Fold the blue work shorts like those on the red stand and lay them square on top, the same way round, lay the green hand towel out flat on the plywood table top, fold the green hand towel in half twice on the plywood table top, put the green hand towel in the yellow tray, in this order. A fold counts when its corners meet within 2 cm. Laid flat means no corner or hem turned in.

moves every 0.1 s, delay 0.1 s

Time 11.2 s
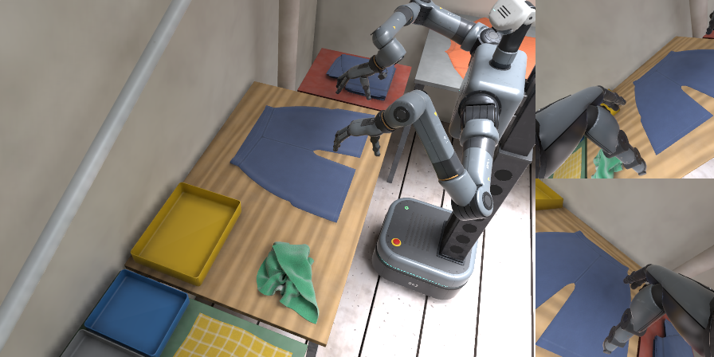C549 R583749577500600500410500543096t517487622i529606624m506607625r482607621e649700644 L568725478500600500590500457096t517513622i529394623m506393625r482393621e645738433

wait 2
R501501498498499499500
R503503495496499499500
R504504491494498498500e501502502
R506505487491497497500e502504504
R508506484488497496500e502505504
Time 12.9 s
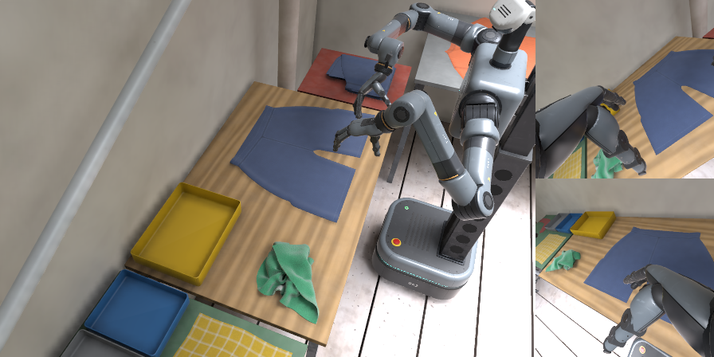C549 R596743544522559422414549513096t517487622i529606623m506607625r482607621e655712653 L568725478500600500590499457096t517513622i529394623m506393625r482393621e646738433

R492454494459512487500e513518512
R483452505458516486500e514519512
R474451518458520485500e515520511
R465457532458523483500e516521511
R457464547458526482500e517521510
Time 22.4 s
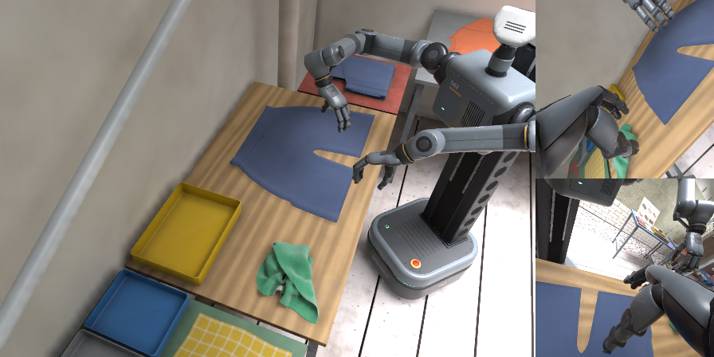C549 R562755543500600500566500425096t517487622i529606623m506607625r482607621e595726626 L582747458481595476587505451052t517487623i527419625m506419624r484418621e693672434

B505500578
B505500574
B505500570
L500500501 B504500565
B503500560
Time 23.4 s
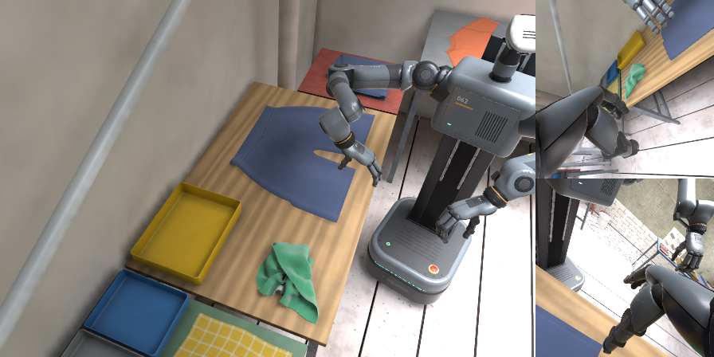C549 R574755478500600500593500464096t517487622i529606623m506607625r482607621e566726567 L632747411494595470600505497052t517487623i527419625m506419624r484418621e741672442

L499499501500501500500 B501500519
L499499501 B501500512
R500500502500501500500 B501500505
B506500501
B516500500
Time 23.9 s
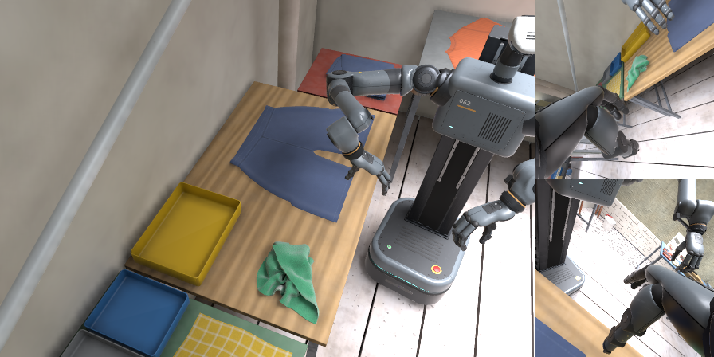C549 R578754469500600500595500470096t517487622i529606623m506607625r482607621e564726558 L640747407496595470600506503052t517487623i527419625m506419624r484418621e747672445

B529500501
B540500502
B550500503
B557500503
R499500499 B562500502
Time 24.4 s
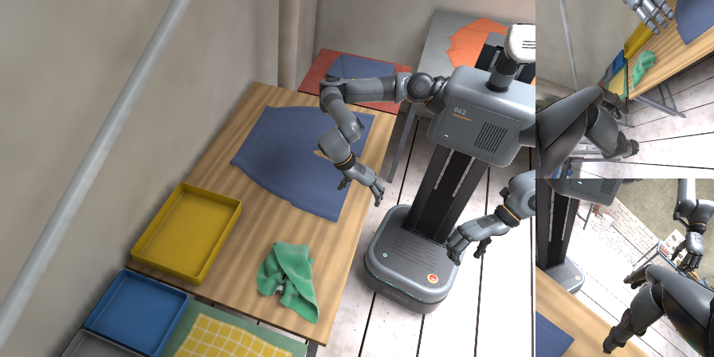C549 R569754456500600500595500469096t517487622i529606623m506607625r482607621e555726544 L631747393496595469600506503052t517487623i527419625m506419624r484418621e738672431

B564500502
B564500502
B560500502
L500500501 B554500501
B546500501
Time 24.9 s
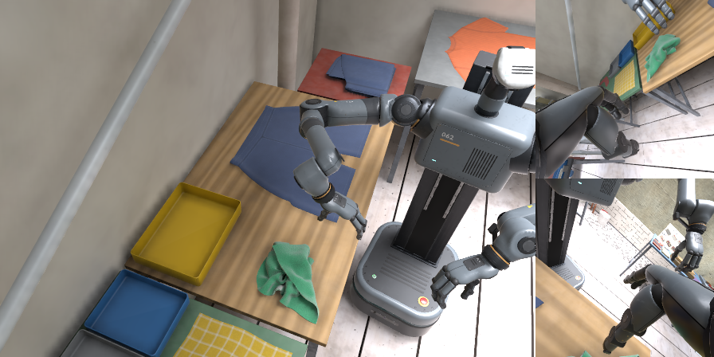C549 R551755426500600500595500470096t517487622i529606623m506607625r482607621e536726515 L613747364496595470600505503052t517487623i527419625m506419624r484418621e720672403

B537500501
B525500500
B512500500
hold
hold
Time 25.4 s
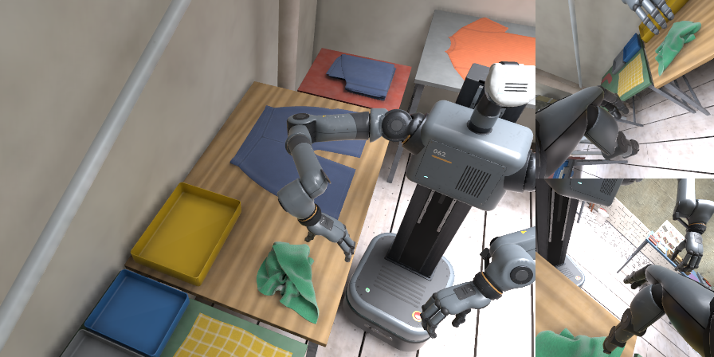C549 R542755411501600501595500470096t517487622i529606623m506607625r482607621e527726500 L604747349496595470600505504052t517487623i527419625m506419624r484418621e711672388

hold
hold
hold
hold
hold
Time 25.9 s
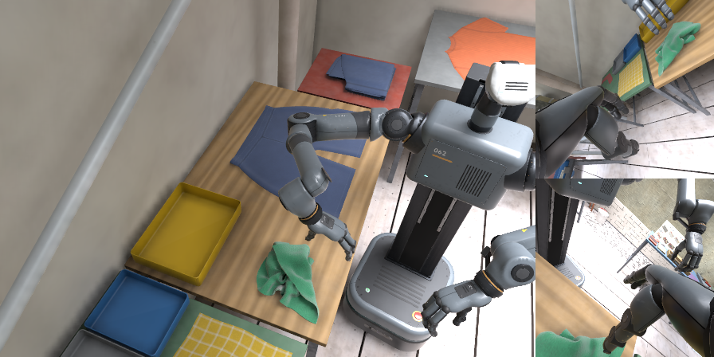C549 R542755411500600500595500470096t517487622i529606623m506607625r482607621e527726500 L604747350496595470600505504052t517487623i527419625m506419624r484418621e711672389

hold
hold
hold
B500500498
B500500494
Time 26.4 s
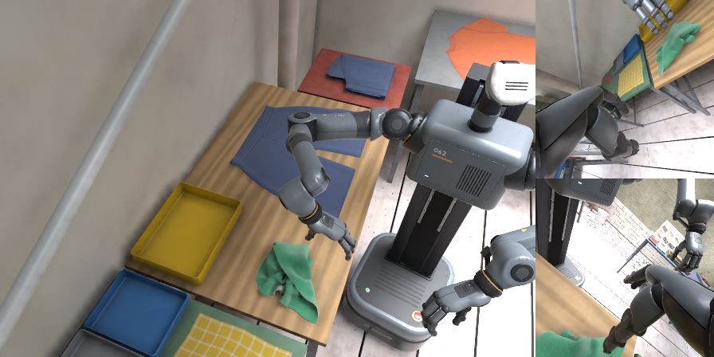C549 R542754412500600500595500470096t517487622i529606623m506607625r482607621e527726500 L604747350496595470600505504052t517487623i527419625m506419624r484418621e711672388

B501500488
B501500481
B501500475
R499500501 B501500469
L499500501 B502500464
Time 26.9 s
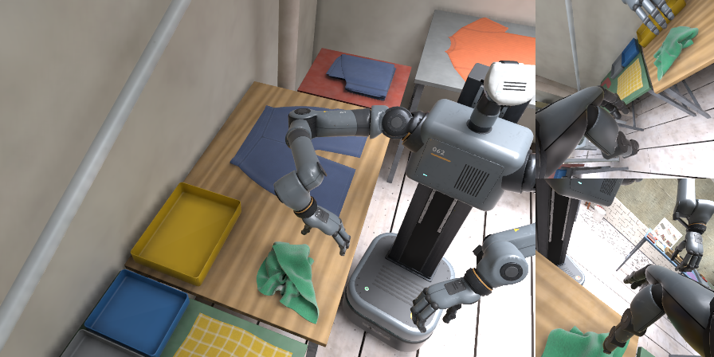C549 R539754417500600500594500465096t517487622i529606623m506607625r482607621e528726507 L597747353494595470600506499052t517487623i527419625m506419624r484418621e706672386

B502500459
B502500455
B503500450
R500500501 B503500445
B503500440
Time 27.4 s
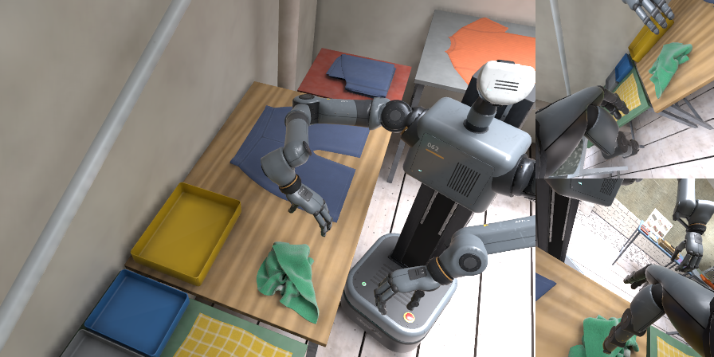C549 R529754436500600500587500451096t517487622i529606623m506607625r482607621e532726526 L576747363490595471598506483052t517487623i527419625m506419624r484418621e689671378

L499499501 B503500436
B503500432
R500500501 B503500428
B504500425
B504500422
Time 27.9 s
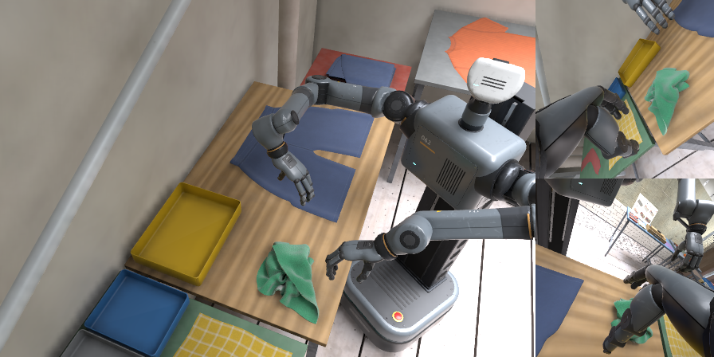C549 R520755468500600500573500431096t517487622i529606623m506607625r482607621e546726554 L548747385483595474591505460052t517487623i527419625m506419624r484418621e661671372

B504500420
B504500417
B504500415
B504499414
B504499413
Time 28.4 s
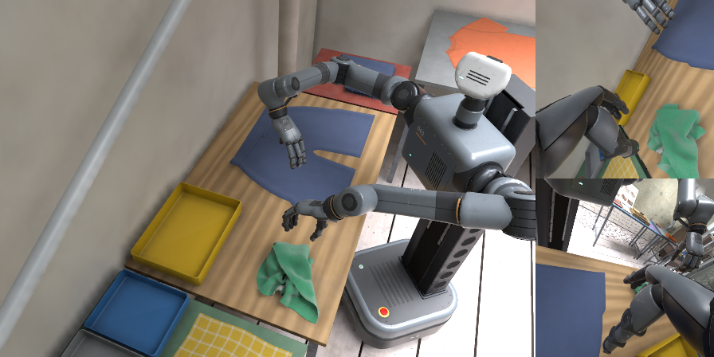C549 R520755508500600500549500413096t517487622i529606623m506607625r482607621e570726582 L522747420476595481575505434052t517487623i527419625m506419624r484418621e626671375

B504499413
B504499413
B504499413
B504499413
B504499415
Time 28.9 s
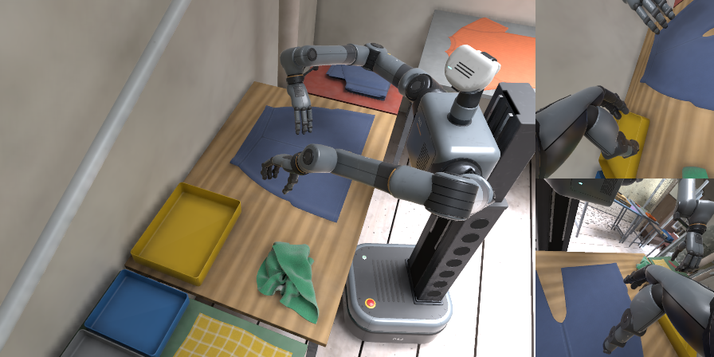C549 R534755549500600500518500402096t517487622i529606623m506607625r482607621e605726603 L508747465471595489550505414052t517487623i527419625m506419624r484418621e592671388

B504499417
B504499419
B504499420
B504499423
B503499426
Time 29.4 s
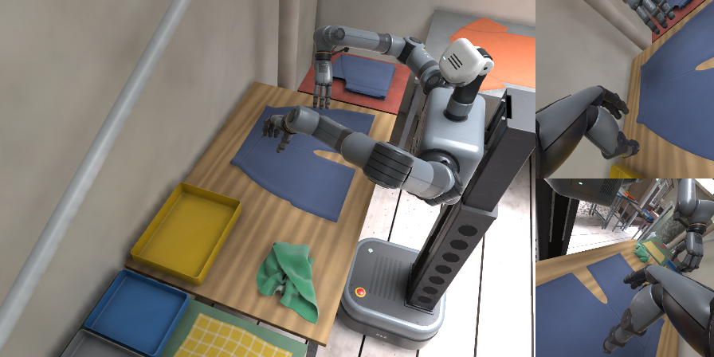C549 R558755582500600500487500401096t517487622i529606623m506607625r482607621e643726612 L508747510469595499521505402052t517487623i527419625m506419624r484418621e564671412

B503499430
B503499434
B503499438
B502499442
L500500499 B502499447
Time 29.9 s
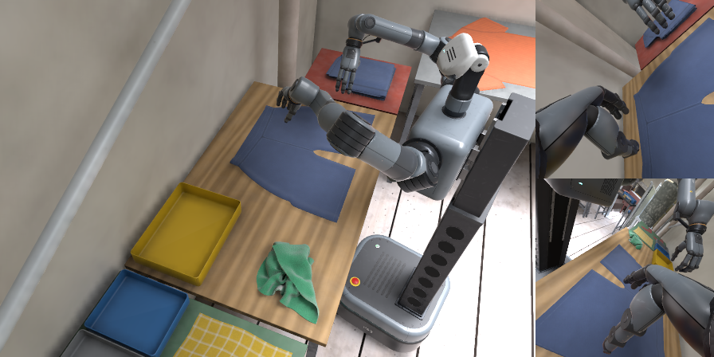C549 R586754603500600500462500408096t517487622i529606623m506607625r482607621e675726610 L518747547470595507495505400052t517487623i527419625m506419624r484418621e547671437

B502499451
B502499456
R499500500 B502499461
B501499467
B501499473
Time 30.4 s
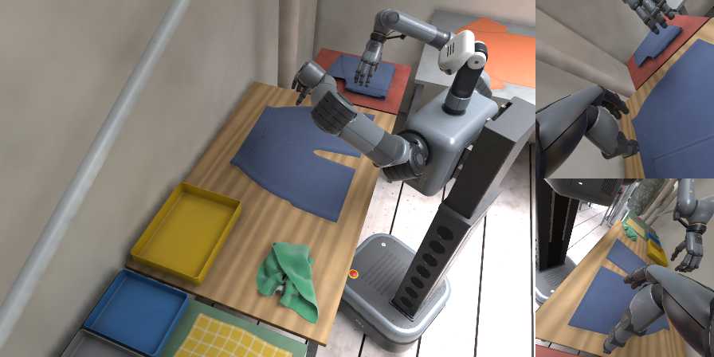C549 R607755613500600500446500416096t517487622i529606623m506607625r482607621e697726604 L531747569472595512477505403052t517487623i527419625m506419624r484418621e540671456

R499499499 B501499478
L499500499 B501499483
R499500499 L499500499 B500499489
L499500499
hold
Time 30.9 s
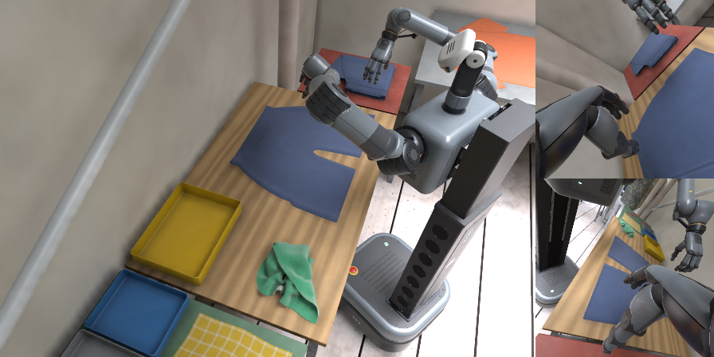C549 R616754616500600500440500420096t517487622i529606623m506607625r482607621e705726600 L537747578473595514470505405052t517487623i527419625m506419624r484418621e538671464

hold
hold
L500500500
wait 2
B500500500
L497499499
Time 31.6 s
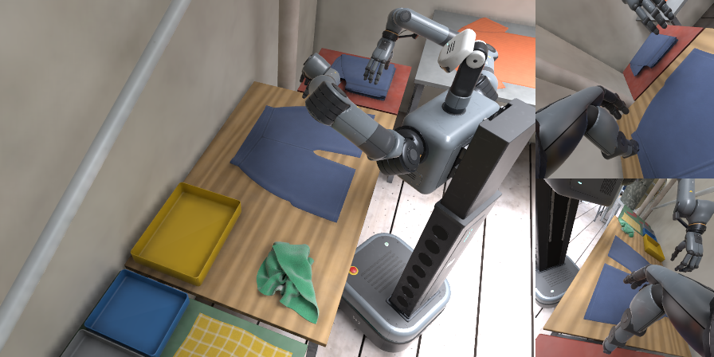C549 R617754615500600500440500420096t517487622i529606623m506607625r482607621e705726600 L537747578473595514470505405052t517487623i527419625m506419624r484418621e538672464

L492496497502500501500
L487493494503499502500e500500489
L481491491504499502500e501499485
L476489488505499502500e500500480
L472487485507500503500e499503475
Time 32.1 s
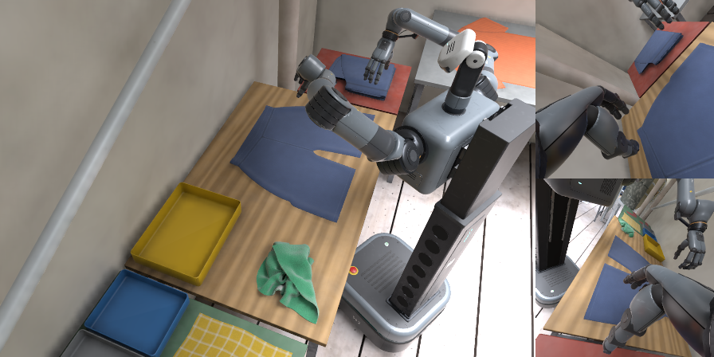C549 R617754615500600500440500420096t517487622i529606623m506607625r482607621e705726600 L531744575470594519471510405052t517487623i527419625m506419624r484418621e537672460

L470485482508500503500e499505471
L469485480510499502500e499509469
L469486478511499502500e499513467
L470488477512499501500e498518465
L471490478514499499500e496523465
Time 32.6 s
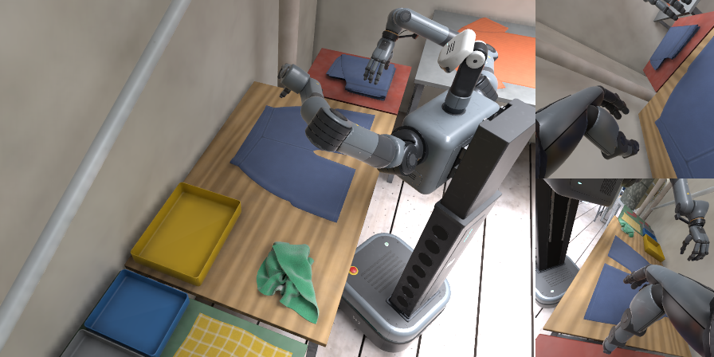C549 R617754615500600500440500420096t517487622i529606623m506607625r482607621e705726600 L514736566467587535471526408052t517487623i527419625m506419624r484418621e537676444

L474492480515498496500e495529467
L476494482517496491500e494536470
L476497487518494485500e492542474
L476500493519492479500e488548483
L473506499518491473500e487551493
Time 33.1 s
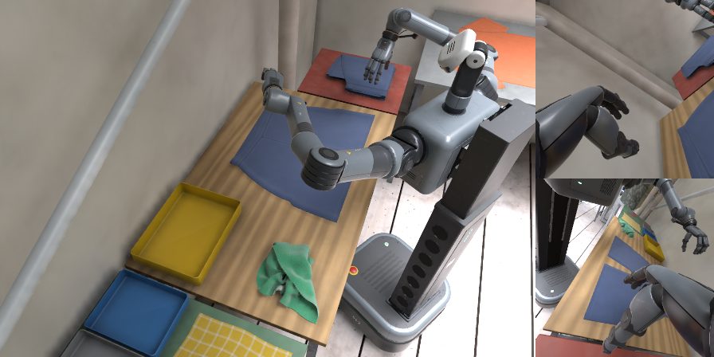C549 R617754615500600500440500420096t517487622i529606623m506607625r482607621e705726600 L501732558478578559485557419052t517487623i527419625m506419624r484418621e533693427

L472511506516491469500e485555502
L472516513512493469500e484556513
L473524520507495473500
L477530527502498481500
L481536533497500489500e487544541
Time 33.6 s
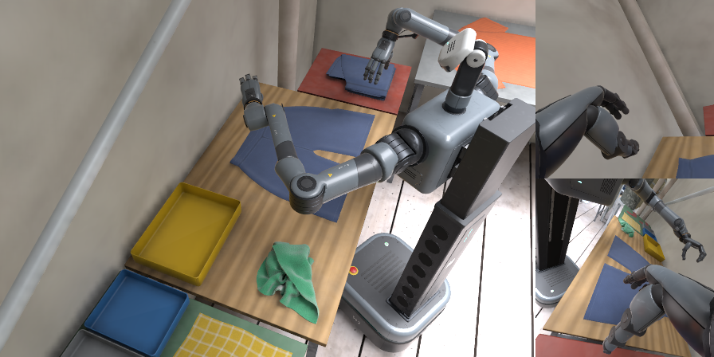C549 R617754615500600500440500420096t517487622i529606623m506607625r482607621e705725600 L489741566508568573530568433052t517487623i527419625m506419624r484418621e525723431

L486540539492502497500e490538546
L493543543488504504500e492531552
L501543547486506510500e496524555
L509541549485507513500e499518557
L516537549484508514500e503513558
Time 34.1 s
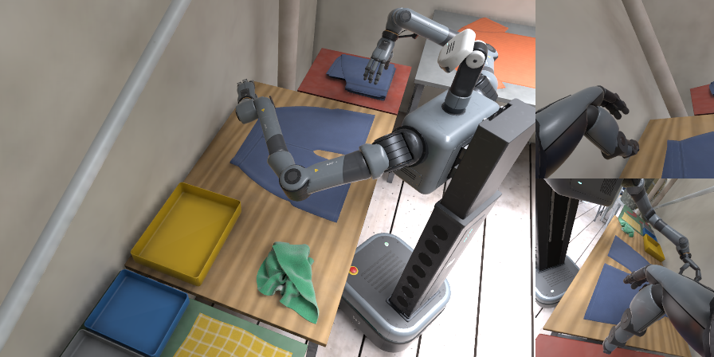C549 R617754615500600500440500420096t517487622i529606623m506607625r482607621e705726600 L487763590512580559522556420052t517487623i527419625m506419624r484418621e521743457

L521533547483509515500e506508557
L525528544484510516500e509503554
L526522539485510516500e511499550
L526516534485509516500e513496546
L525512529486509516500e514494541
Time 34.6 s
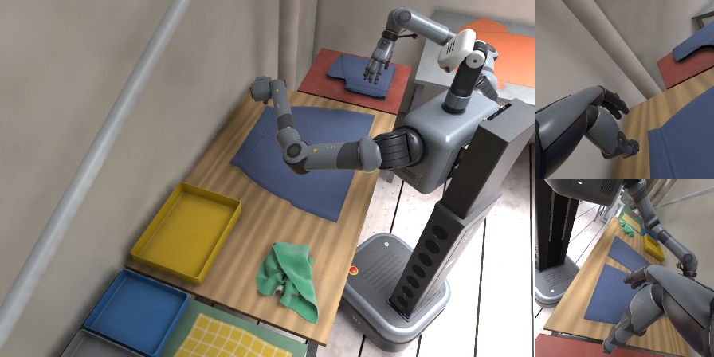C549 R617754616500600500440500420096t517487622i529606623m506607625r482607621e705726600 L501779613497594533492532406052t517487623i527419625m506419624r484418621e525746488

L524508525488508514500e515494535
L521505521490507512500e515494529
L517502516492506511500e512494523
L513500512494505509500e510495517
L510500508496503507500
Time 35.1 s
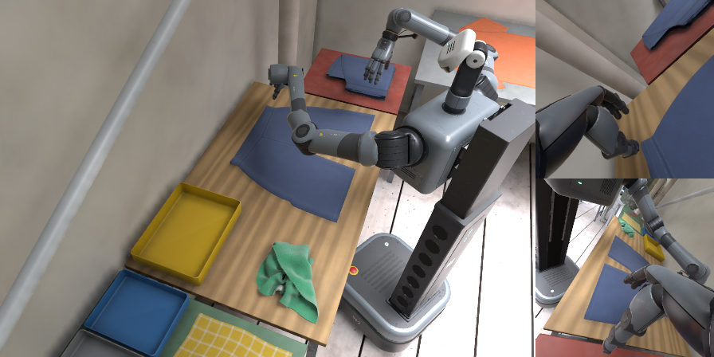C549 R617755616500600500440500420096t517487622i529606623m506607625r482607621e705726600 L512782624477596516473510404052t517487623i527419625m506419624r484418621e533742506

L506500505497502504500
L502499502
hold
hold
R499504498500499500500t500501500i500499500m500499500r500499500 L498501499t500499500i500501500m500501500r500501500
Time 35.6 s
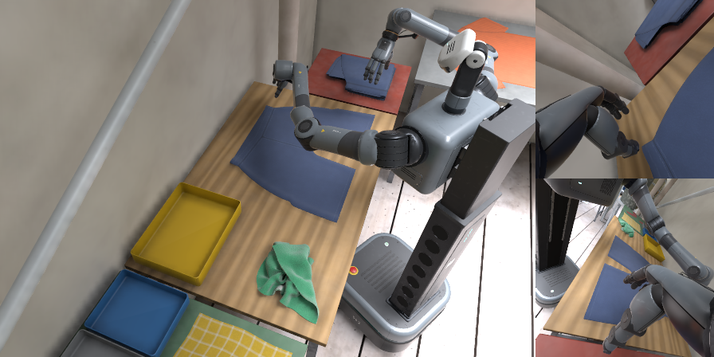C549 R617754615500600500440500420096t517487622i529606623m506607625r482607621e705726600 L514782626473595513470505405052t517487623i527419625m506419624r484418621e536741510

R497510497500498500500t500506502i499494501m500493500r501493500 L496503498m500500501r500504500
R496516496500497500500t500511502i499489501m500488500r501488500 L494505497t500490499i500505499m500502500
R495520495500496500500t500515501i499486501m500488500r501488500 L492506497500501499500t500498500i500502500m500502500r500502500
R494524494500495500500t500513500i499488500m500488500r501488500 L490508497t500495500i500503500m500503500r500501500
R494527493500495500500t500509499i499488500m500488500r501488500 L490509497499501499500t501485498i499509499m500506499r500501500
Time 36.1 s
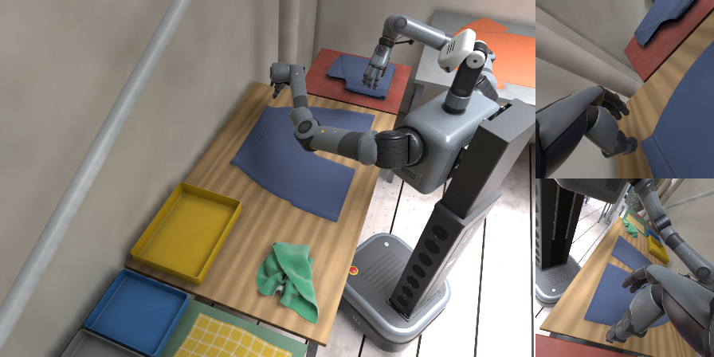C549 R615762614500600500444500417076t517501624i528592625m506594625r483594621e704729600 L511784625474595514470505405044t517482623i526422625m506420624r485422621e535741510

R494528494500495500500t500510500i499489500m500488500r501488500 L492510496499501499500t500499500i500501500m500501500
R495528495500494500500t500507500i499490500m500488500r501489500 L493510497499501499500t499505500m500501500
R496528496501494500500t500506500i500495500m500495500r500495500 L493512497499501499500
R496528496501494500500t500504500i500497500m500496500r500496500 L493511498499502499500
R497528497500495501500t500504500 L494511499
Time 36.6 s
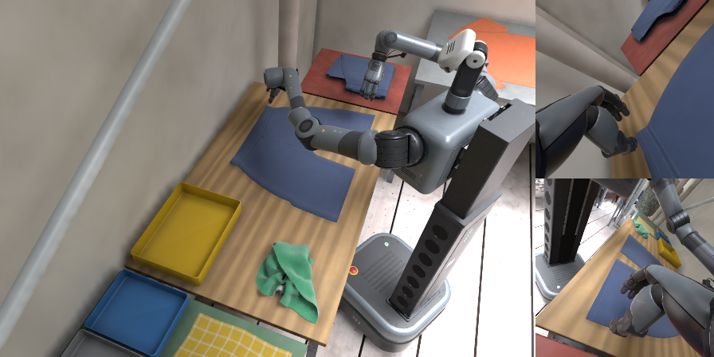C549 R612777611501600500453500412049t517513624i526578625m506579625r485579621e700736600 L506790623475596512468504405042t517482623i526424625m506423624r485423621e537741511

R498529498500495501500t500499500m500499500 L495511500500501499500
R499529499500496500500t500506499i500496499m500498499e495508499 L497512501
R500528499500497500500t500502500i500499500m500499500 L497512501
R500526500t500505500i500498500m500498500 L498513500
R500524500t500499500i500502500m500500501 L499511500
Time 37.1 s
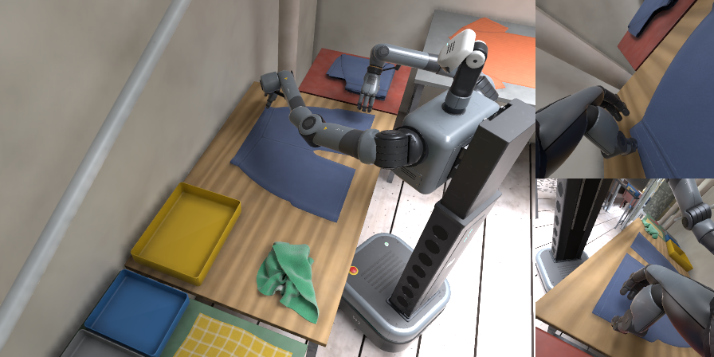C549 R611793610500600500460500408042t517517623i526575625m506577624r485577621e698742599 L504797624477596512467504406043t516483623i526424625m506423624r485423621e540741515

R500518499 L499509500499500500500
R500512499m500501500 L500507501
R500506500
R500502500 L500500500
hold
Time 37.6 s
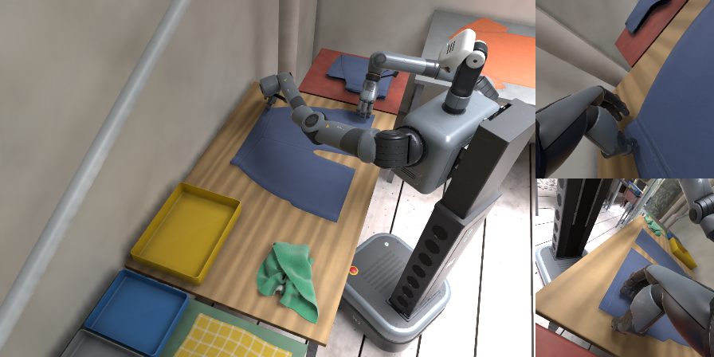C549 R611800610500600500460500408044t517516623i526577624m506577625r485577621e697745598 L504801624477597512467503406043t516483623i526424625m506423624r485423621e542741517

hold
R500501500 L500501500
R501503500 L500503500
R501506500 L500506500
R500507500 L499507500
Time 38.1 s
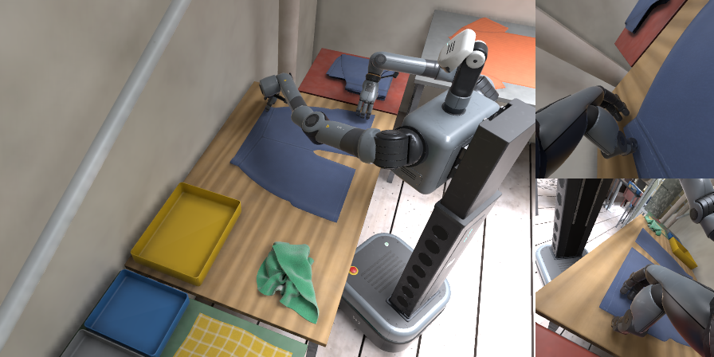C549 R611801610500600500460500408044t517516623i526577624m506577625r485577621e697746598 L504801624477597512467503406043t516483623i526424625m506423624r485423621e542741517

R500507499 L499507500
R500507499 L499507501
R500507500 L500508500
L500507500
Ri500501501 L499506500t501500501
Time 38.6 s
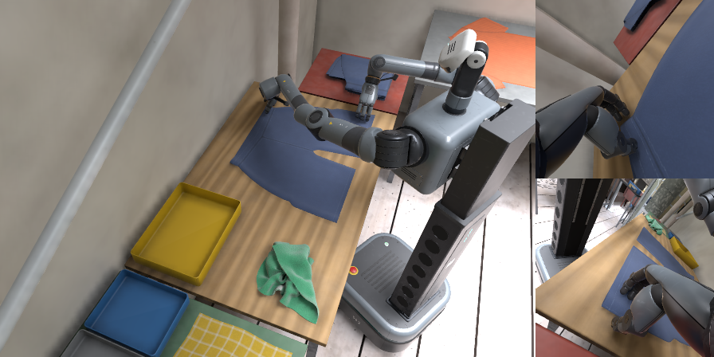C549 R611804610499600500460499408043t517516623i526576624m506576624r485577621e696747597 L503804624476596512467504406043t516483623i526423625m506423624r485423621e546739521

R500504501 L499505500
hold
R500504501
R500503501m500502501
Lt502499500
Ri500502500
Li500499500
hold
Rt500503500i500498500m500498500r500497500 Lt501497500i500502500m500502500r500503500
R500503500t500505500i500495500m500495500r500495500 L499505498t500495500i500505500m500505500r500505500
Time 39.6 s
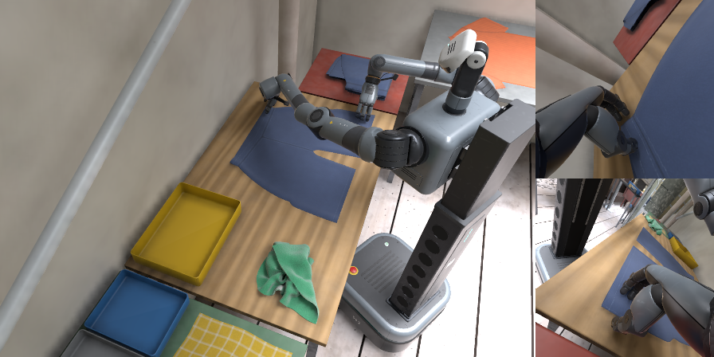C549 R611804610499600499460499408044t517516623i526577625m506577625r485577621e696747597 L503804624476596512467503406044t516483624i526423625m506423624r485423621e546739522

R499503499r500495500 L499505497r500505500
R499503499t500504500i500495500m500495500r500495500 L498505497t501495500i500505500m500504500r500505500
R499503499t500503500i500495500m500495500r500495500 L498505497t501495500i500505500m500504500r500505500
R499503499t500503500i500495500m500495500r500495500 L498505497i500505500m500504500r500505500
R499503499t500503500i500495500m500495500r500494500 L498505497t500496500i500505500m500504500r500505500
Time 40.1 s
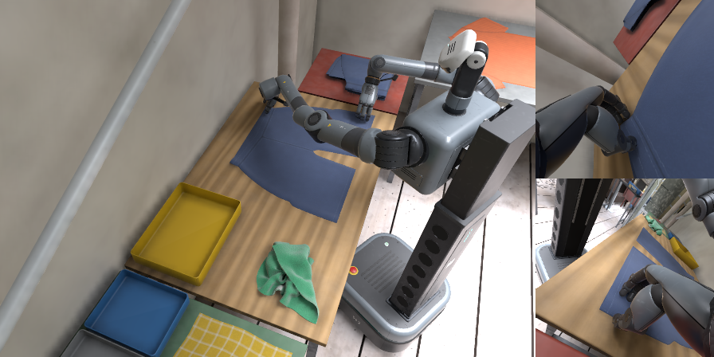C549 R611804609499600499460499408033t517522623i526571625m506571625r485570621e696747597 L503804623476596512467503406033t516479624i526429625m506430624r485430621e544741519

R499503499t500503500i500495500m500495500r500495500 L498505497t500495500i500505500m500504500r500505500
R499503499t500503500i500495500m500495500r500494500 L498505497t500495500i499505500m500504500r500505500
Rt500504500i500495500m500495500r500494500 L498505497t501495500i499506500m500505500r500505500
R499503500i500495500m500495500r501494500 L498505497t501494500i499507500r500506500
R499503499t499504500i500495500m500495500r501494500 L498505496i499507499m500505500r500506500
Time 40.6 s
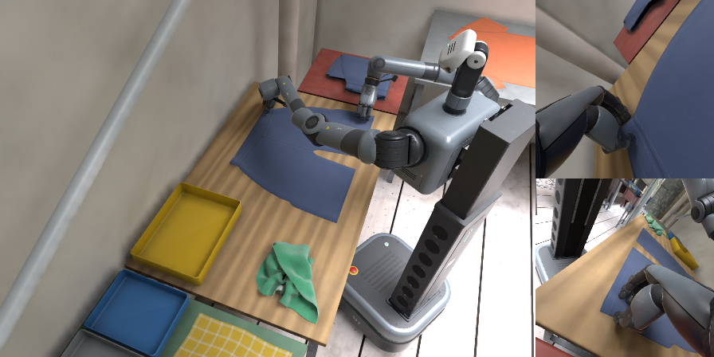C549 R610804607499600499460499408022t517526623i525565625m506565625r486561621e696747597 L503804622477596512467504406023t516475624i525434625m506436624r486438621e542742517

R499503499t500504500i499495500m500494500r501494500 L497506496t500494500i499508499m500505500r501506500
R499503499t500505500i499494500m500494500r501494500 L497505497t500493499i499508499m500505500r501506500
Rt500505500i499494500m500494500r501494500 L498505497t500493500m500505500r501506500
Rt500505500i499494499m500494499r501494499 Lt500493500i499506500m500505500r501506500
R500504501t500506499i499493499m500493499 Lt500494500i499507500m500505500r500505499
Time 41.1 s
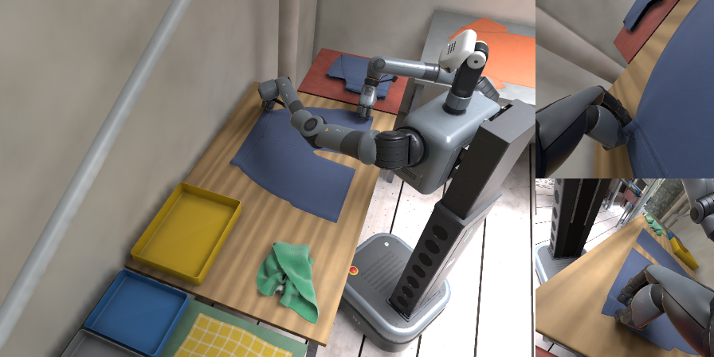C549 R610804606499600500460499408011t517530624i524558625m506558625r487552622e696748597 L502804621477596512467504406009t516468624i524442625m506443625r487447621e541743515

Rt500508499i499493499m500493499 Lt500492499i499508499m500506500
R500503501t501502500r500499500 Lt501491499i499509498m500506500
Ri500498500m500494500 Lt501495499i500505498r500501500
R501503502t502511497i500494498m500497498 Lt503480493i499513495m500506496
Rt503526490i499486494m500493496 Lt505465485i498521491m500511494
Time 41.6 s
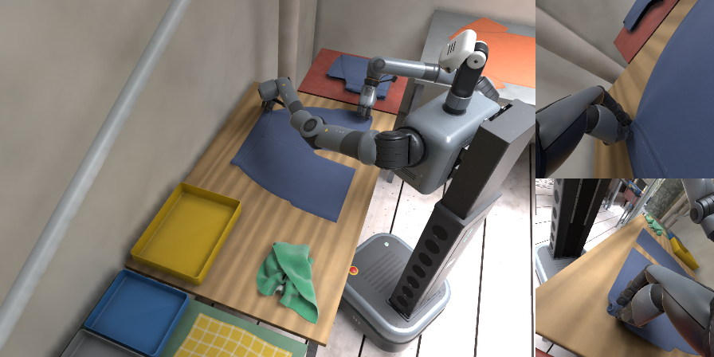C549 R609804606499600500460499408003t516532624i524552625m506551625r487547621e696748597 L502804621477596512467504406001t516465625i524448625m506448626r487452621e541743515

Rt506539481i498478489m500490493 Lt507455476i498525487m500514492
Rt507540480i498476488m500488494 Lm500513493
Rt507539480 Lt508458477
hold
Rt507540479i498475488m500487493
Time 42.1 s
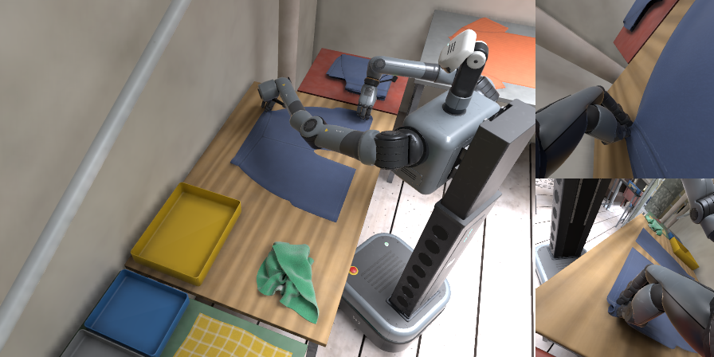C549 R609803606499600500460500408000t515536624i524551625m506551625r487547621e696747597 L502804621477596512467504406000t512460623i524451624m506448626r487452621e541743515

hold
Ri498475487 L498504498
Rt507541479m500486493
hold
Ri498475487
Lt511462479
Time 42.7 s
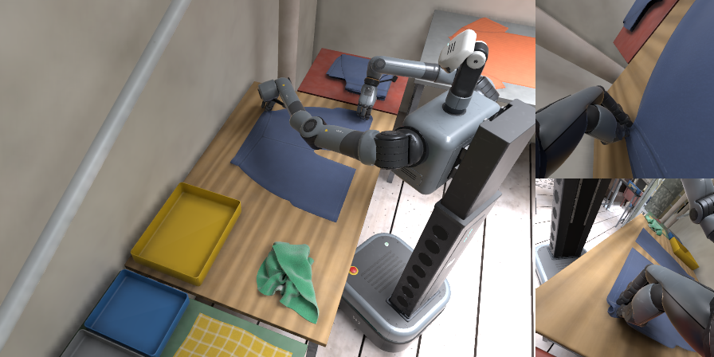C549 R609803606499600500460500408000t515535624i524551625m506551625r487547621e696747597 L502804621477596512467504406000t511459623i524452624m506447626r487452621e541744514

R500500501 L498502499
R500495500 L498500498
R499489498 L498495497
R498482495 L498491496500501500500
R498477492501499499500 L497487495
R497475491 L497486494
